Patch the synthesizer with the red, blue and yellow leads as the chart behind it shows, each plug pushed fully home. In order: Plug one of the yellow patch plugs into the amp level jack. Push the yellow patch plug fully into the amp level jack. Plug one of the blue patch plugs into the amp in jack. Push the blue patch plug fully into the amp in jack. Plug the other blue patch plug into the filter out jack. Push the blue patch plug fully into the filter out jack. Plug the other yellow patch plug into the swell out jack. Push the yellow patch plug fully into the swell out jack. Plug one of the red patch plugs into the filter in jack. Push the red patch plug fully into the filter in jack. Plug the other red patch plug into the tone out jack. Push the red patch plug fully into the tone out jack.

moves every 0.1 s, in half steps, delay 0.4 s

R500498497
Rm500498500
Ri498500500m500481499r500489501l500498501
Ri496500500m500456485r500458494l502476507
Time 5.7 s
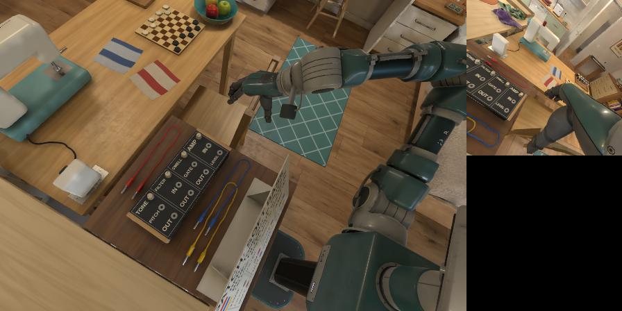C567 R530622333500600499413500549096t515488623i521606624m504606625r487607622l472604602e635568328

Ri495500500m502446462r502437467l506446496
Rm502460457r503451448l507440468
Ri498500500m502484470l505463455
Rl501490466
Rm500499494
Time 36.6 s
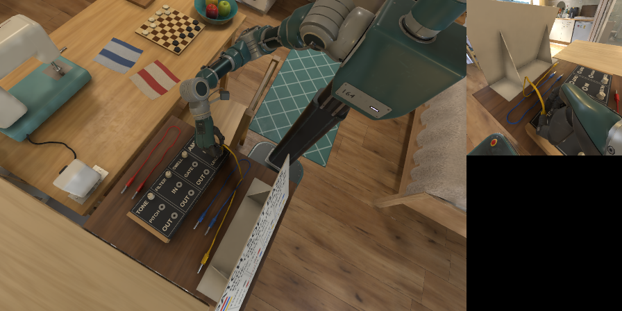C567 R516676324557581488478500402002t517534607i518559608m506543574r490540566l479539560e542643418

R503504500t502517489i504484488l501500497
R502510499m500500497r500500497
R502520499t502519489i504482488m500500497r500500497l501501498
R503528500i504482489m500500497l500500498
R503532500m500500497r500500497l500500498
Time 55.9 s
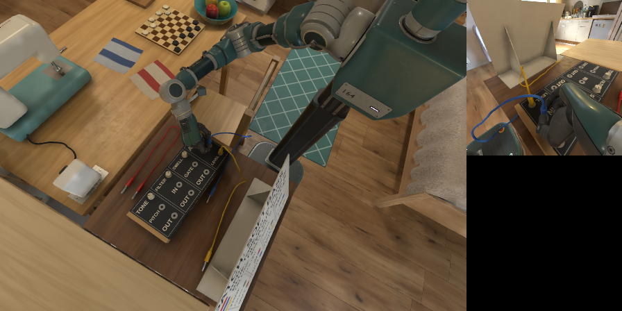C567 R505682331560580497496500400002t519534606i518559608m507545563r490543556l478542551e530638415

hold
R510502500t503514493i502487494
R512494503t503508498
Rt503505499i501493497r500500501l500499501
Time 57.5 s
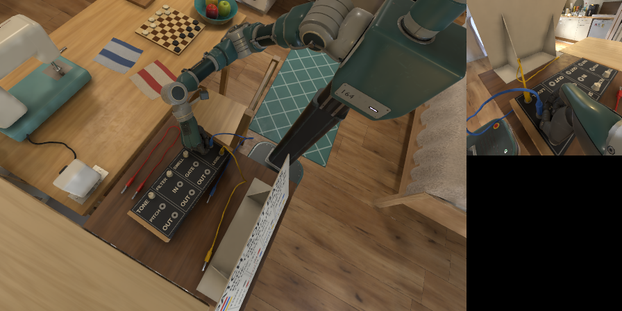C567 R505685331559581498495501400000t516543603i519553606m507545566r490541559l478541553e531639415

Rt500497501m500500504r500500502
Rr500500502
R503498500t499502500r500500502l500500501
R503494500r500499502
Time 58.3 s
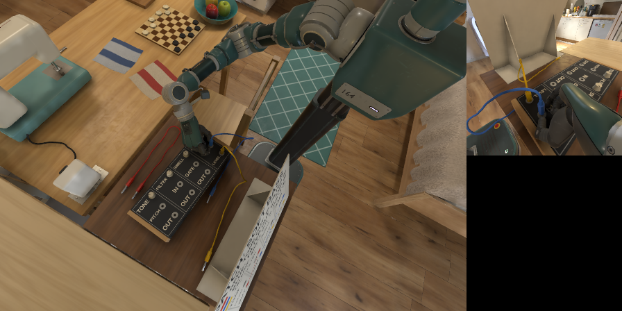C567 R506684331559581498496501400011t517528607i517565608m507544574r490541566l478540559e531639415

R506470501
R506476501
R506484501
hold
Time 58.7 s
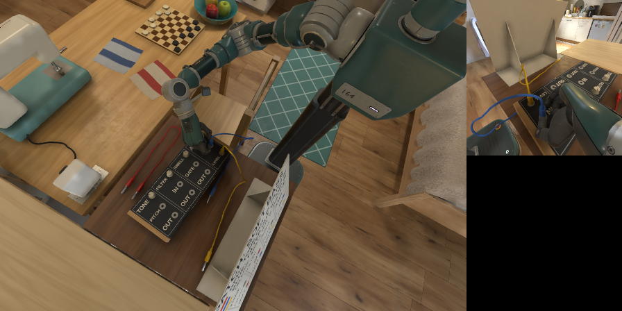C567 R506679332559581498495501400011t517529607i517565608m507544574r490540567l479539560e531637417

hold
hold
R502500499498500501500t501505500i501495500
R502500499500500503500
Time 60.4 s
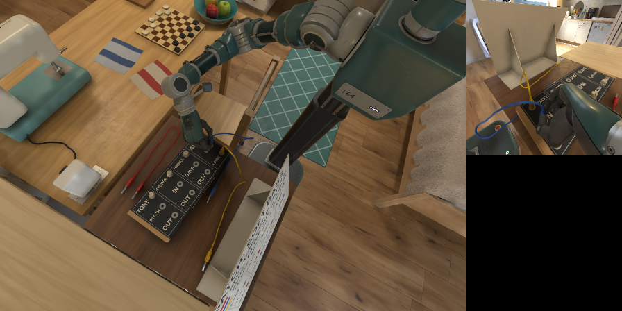C567 R506676331558581497495500400002t519534606i519558608m507544571r490540563l479539556e531636418

Rm500500497r500500497l500500498
R507514502
R505510503i504481489m500500497r499501498l500501498
R505508503
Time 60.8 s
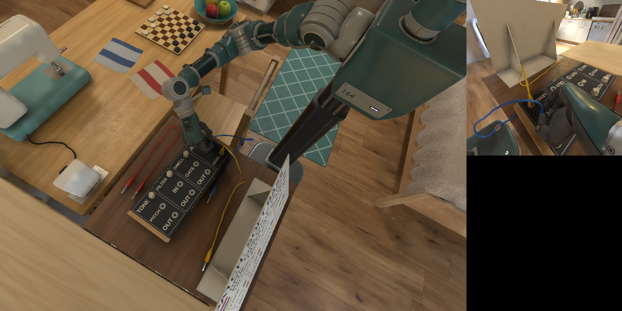C567 R506680331559581497495500400002t520534605i519558608m507544567r491540560l479539554e531637417

hold
Rm500501499r500502499l500501499
hold
R507510502
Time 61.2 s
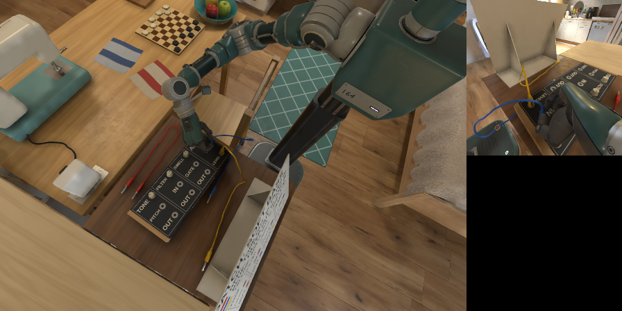C567 R506679331559581497495500400002t519534606i518558608m507544564r490540557l479540552e531637417

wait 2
Rt500510496i502490495
R507508502t500499500i500499500
Ri500501500
Rt500498500i500502500
Rt500497501i500502500
Rt500497500i500503500
Rt499492502i499510500m500499504r500499502l500500503
Rt498488501i498515499m500499506r500498506l500499503
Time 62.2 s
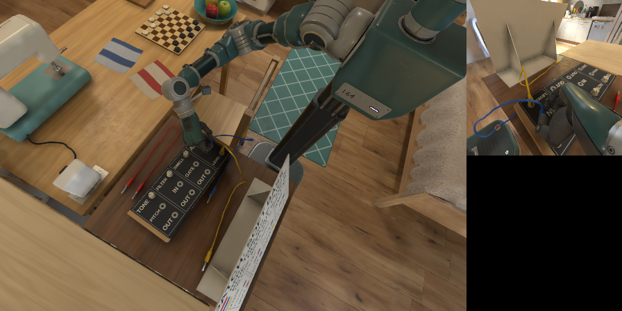C567 R506680331559581498495500400004t519533606i518559608m507545563r490542556l478541551e531638417

Rt497486504i498516501m500500506l501498506
Rt496485510i498516510m499500506l500499504
Rt498486515i499516518m499499505r500500502l500500503
Rt501482513i500513514m500499504r500500502l500500502
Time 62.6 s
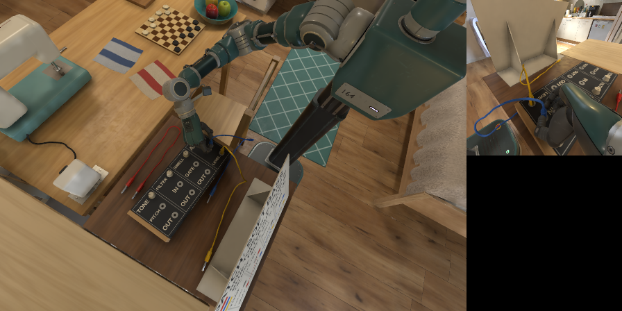C567 R507681332559581498496501400014t519526607i518566608m507544565r490541558l478541552e532638417

Rt502484507i500511506m500500502r500500502
Rt500491502i500508501r500500502l501500502
Rt498496500r500500502
hold
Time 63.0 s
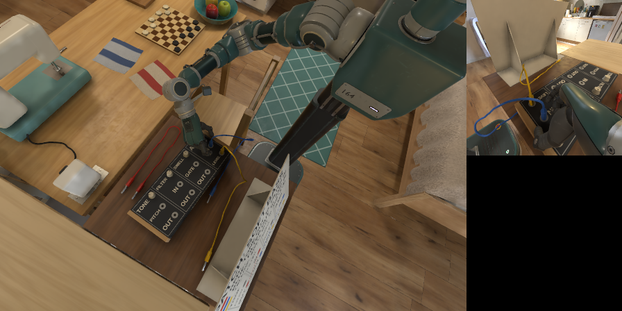C567 R507681332559581498496501400045t515507621i515590623m506543573r490540563l478540557e532638417

R501498502
R501496502
R498492501
R492488499
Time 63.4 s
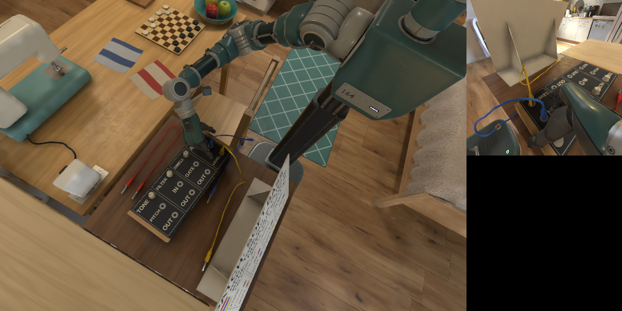C567 R507680332559581498495501400062t515494625i515599626m506544574r490540566l479539559e531638417

R484480500498498501500
R477472500497496503500
R473458501497492505500
R473442498495486509500
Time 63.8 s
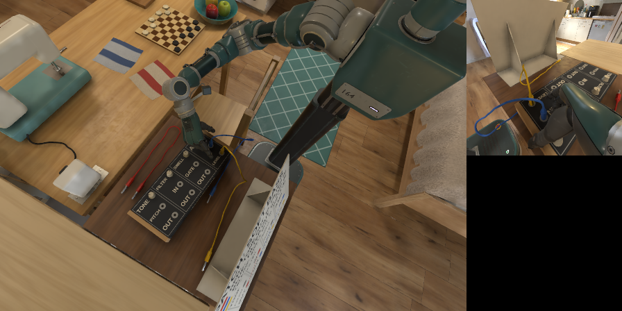C567 R506679332559581498495501400062t515494625i515599626m506544574r490540566l479539560e531637417

R479438493493478513500
R493444485490474516500
R506460475488472517500
R518478465488470517500
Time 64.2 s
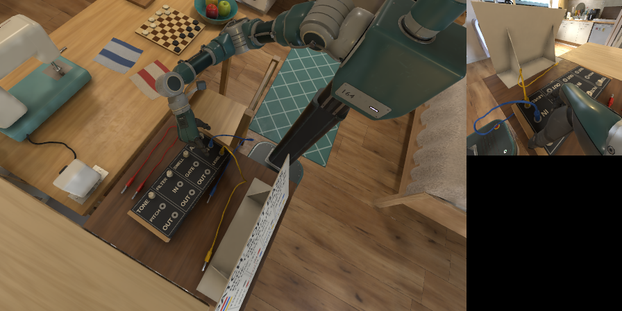C567 R501673332557582498500498400062t515494625i515599626m506544574r490540566l479539560e526634416

R526496456488470517500
R530506451487470518500
R531510449487470518500
R534510450487470518500
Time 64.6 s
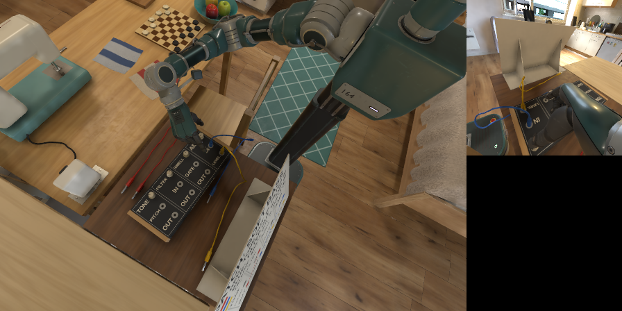C567 R499663328547588502519492402062t515494625i515599626m506544574r490540566l479539560e519632412

R534512450487470518500
R534512450487470518500
R533510448487470518500
R532510451487470518500
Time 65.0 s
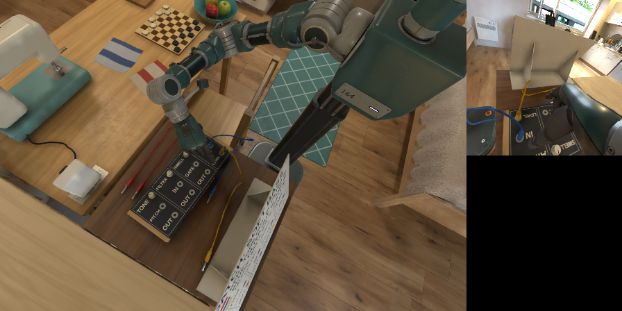C567 R504664318534594503541488410062t515494625i515599626m506544574r490540566l479539560e516634405

R532512451487470518500
R532512451487472518500
R532514451487472518500
R532520454488472517500
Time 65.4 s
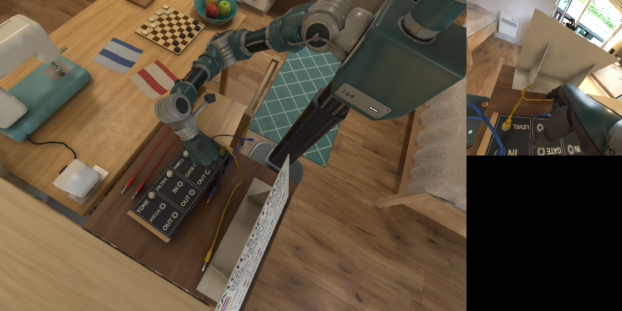C567 R510667307521598500562487422062t515494625i515599626m506544574r490540566l479539560e514637395

R531530455490474516500
R527538458490476516500
R526542462490480513500
R522542467492484512500
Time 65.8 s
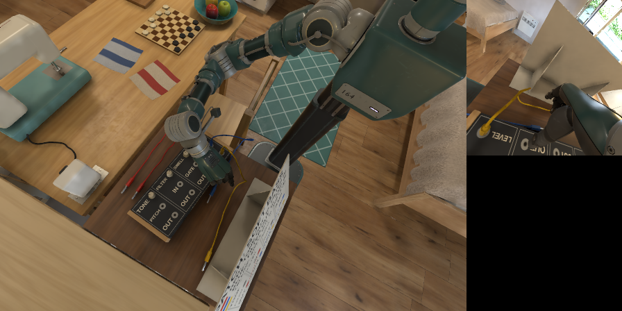C567 R515670297509599494578490438062t515494625i515599626m506544574r490540566l479539560e513641386

R517534473493488508500
R513524482497490505500
R508512491497494503500
hold
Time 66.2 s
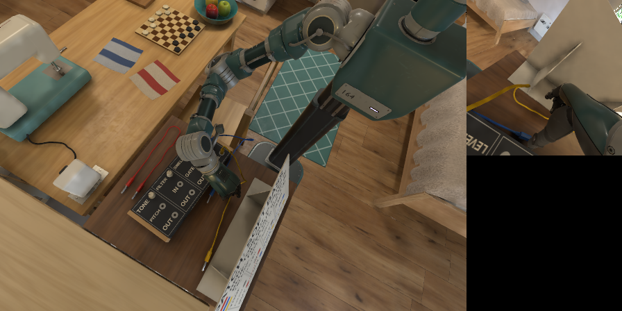C567 R520679288500599489588494453062t515494625i515599626m506544574r490540566l479539560e515644379

hold
R503498500
hold
hold
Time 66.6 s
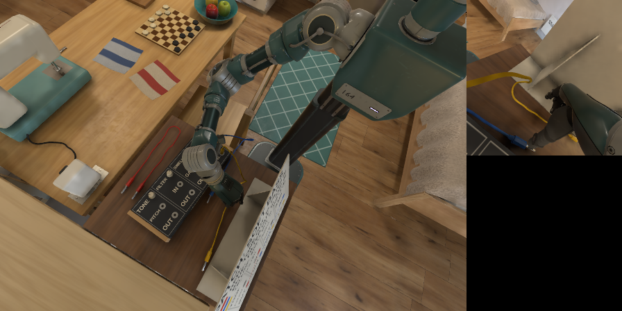C567 R522683284498599486591496458062t515494625i515599626m506544574r490540566l479539560e516645376

R503508503
R502518506
R501528507501502502500
R501530507
R501528504
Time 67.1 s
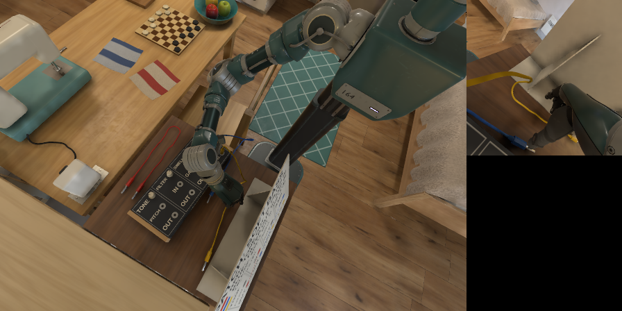C567 R522684284498599486591496458062t515494625i515599626m506544574r490540566l479539560e516646376

R503520500498500501500
R499512493
R497504487
R491502476
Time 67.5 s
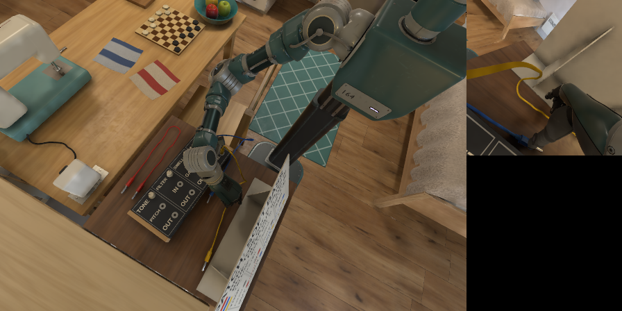C567 R522690286497599486590497457062t515494625i515599626m506544574r490540566l479539560e518646378

R489502468
R486502463
R484502461t498502500
R484500461
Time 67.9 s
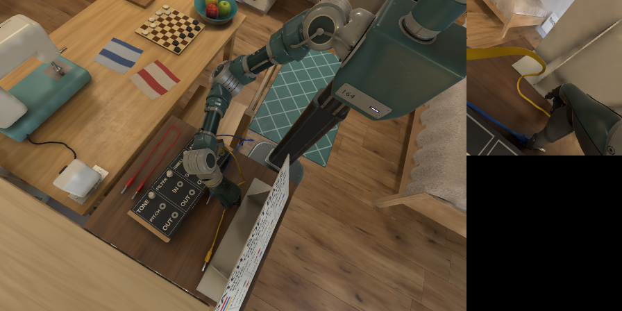C567 R521691283497599486590497457064t516492624i515599626m506544574r490540566l479539560e518647375

R487500462t499502500
R487498462
R487498462
R484498461
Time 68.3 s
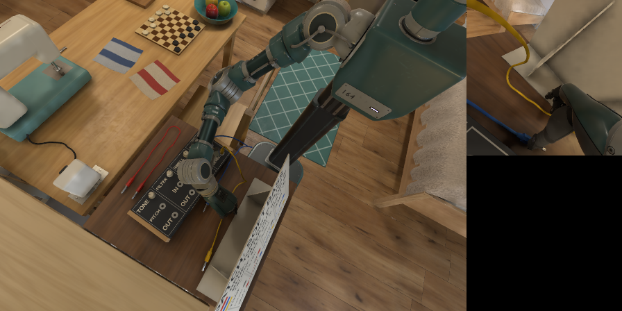C567 R517691275497599486590497457063t515493624i515599626m506544574r490540566l479539560e517647367

R486496463t500499500
R488492466
R492488473
R496480485498500501500
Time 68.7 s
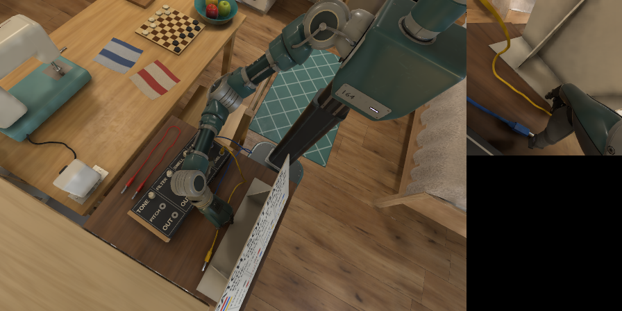C567 R514692267497599486590497457062t515494624i515599626m506544574r490540566l479539560e516646358

R499472498494500502500
R499474508485498504500
R498482514475496507500
R497488515468494508500
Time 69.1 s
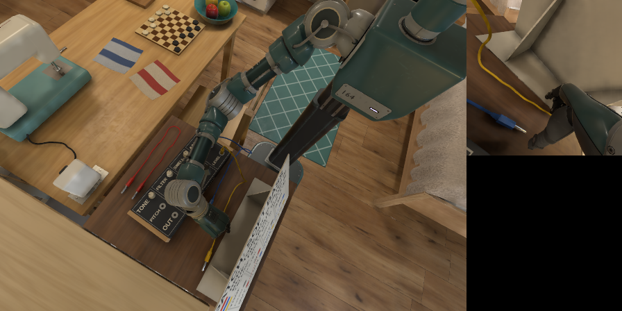C567 R511689262497599486590497457063t515493624i515599626m506544574r490540566l479539560e516644352

R498492517465494510500
R498492517463494509500
R497492515465494510500
R496494514469496509500
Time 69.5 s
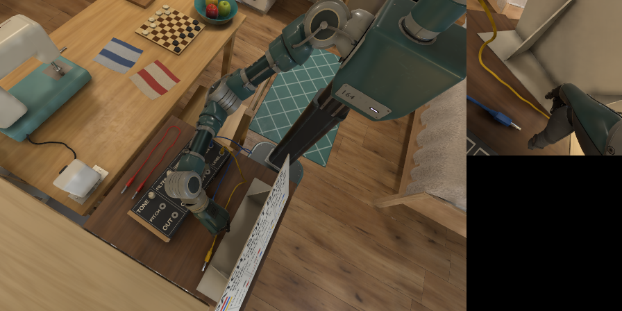C567 R510685263493595470592494460063t515493624i515599626m506544574r490540566l479539560e516645360

R498496510478496508500
R499498506487498503500
hold
hold
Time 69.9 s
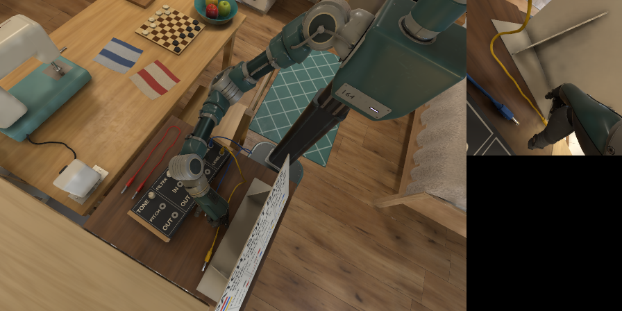C567 R509683265489584448594491466063t515493624i515599626m506544574r490540566l479539560e519648371

hold
hold
hold
hold
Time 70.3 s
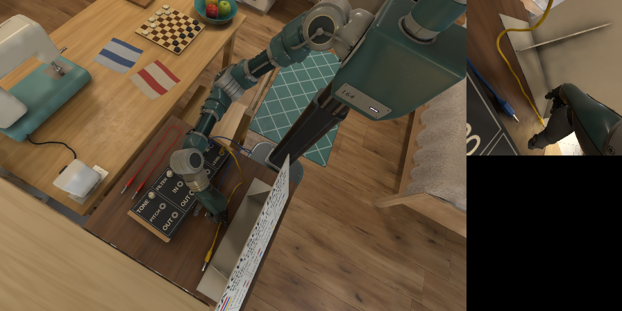C567 R509683266488581443594490467063t515493624i515599626m506544574r490540566l479539560e520649373

R504498502
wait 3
R503498503501500502500t501506500i500498499
R503498503504500502500t501510500i500493500
R504498505507502502500t500511496i500493499
R503498507507502502500t500511490
R503500510510502502500t501512483i500494490
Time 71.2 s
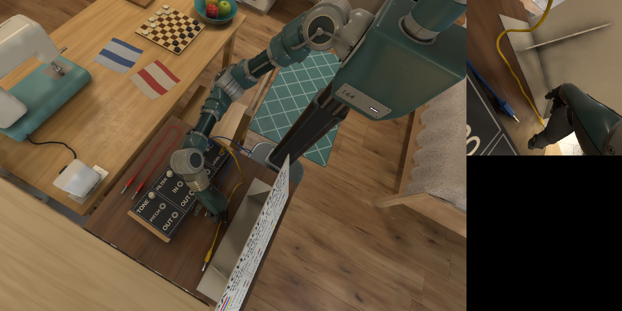C567 R509683266488581443594491467060t515495624i515597626m506544574r490540566l479539560e520649373

R503500510512502503500t501510486i500489483
R505498509512502503500t501511492i501490484
R505498509512502506500t500510497i501491491
R503498510512502506500t501511499i502490497
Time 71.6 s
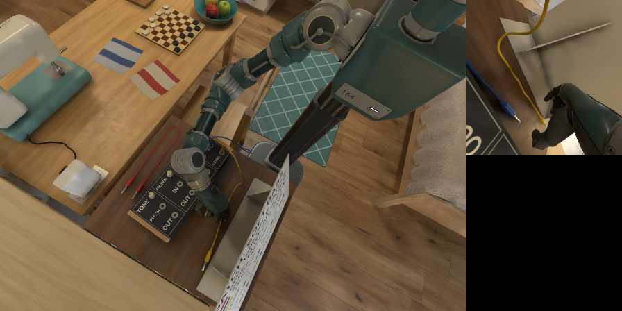C567 R509683268486584448594494465039t516512615i515587624m506544574r490540566l479539560e519648374

R503498510512502503500t500508500i501489500
R503500510512502503500i501488500
R503500510512502503500t500503500i501488500
R503498510512502503500t501504500i501495500
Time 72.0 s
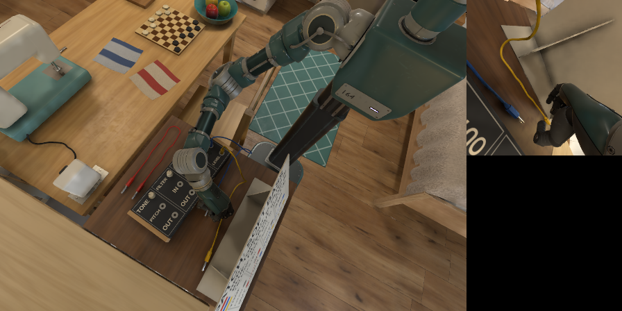C567 R509683270483588456593500464019t517525606i517573608m506544574r490540566l479539560e517646374

R504498512514502504500t501506500i501496500
R506500511514502504500t500499499i500497499
R503500510514502504500t500502497i501491496m500500498r500500498l500500498
R503498510511502504500t500501500i500499500m500500501r500500501l500499500
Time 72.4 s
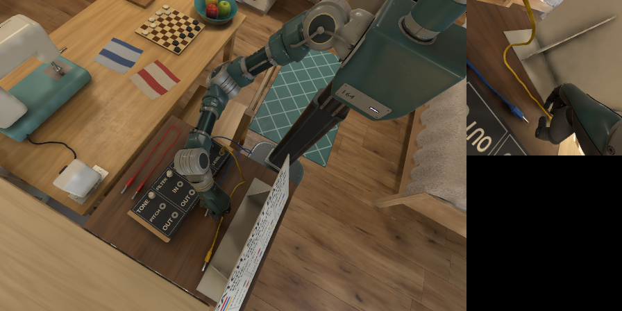C567 R509683272481591464593505463006t517531607i518560608m506543574r490540566l479539560e515645373

R503498510511502504500t500503501m500500501r500500501
R505502509512502503500t500500501i500501501r500500501l500500501
R503504507512502503500t501506497i501494497m500500498r500500498l500501498
R502506506510502502500t500501500i500501500m500501500r499500500l500501500
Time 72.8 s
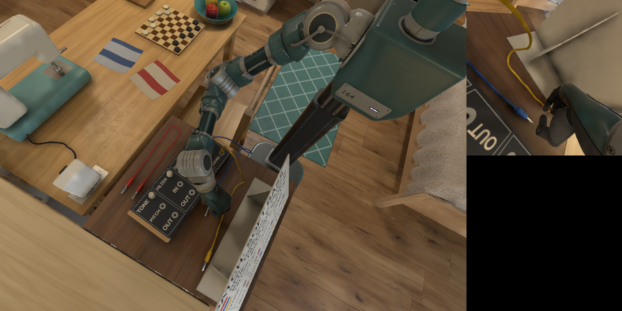C567 R509683275478594473592511462000t518534605i519554606m506543573r490540565l479539559e514644372

R501508504508502504500t500501501m500500501r500500501l500500501
R500510503508502504500i499504502r500500501
R501510502507502502500
R501510502508502501500
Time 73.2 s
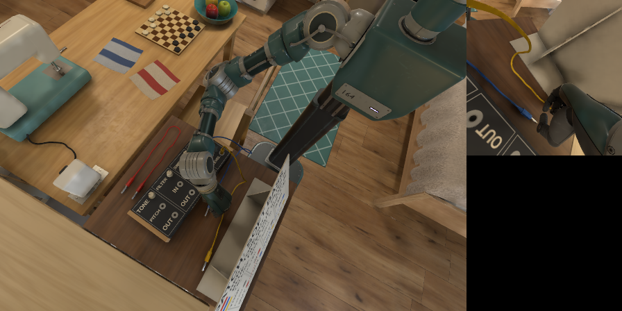C567 R509684277475595481591516462000t518538605i519554606m506544573r490540565l479540558e513643370

R500512503508502501500
R498512501508500504500
R500512500508500504500
R501512502507502502500
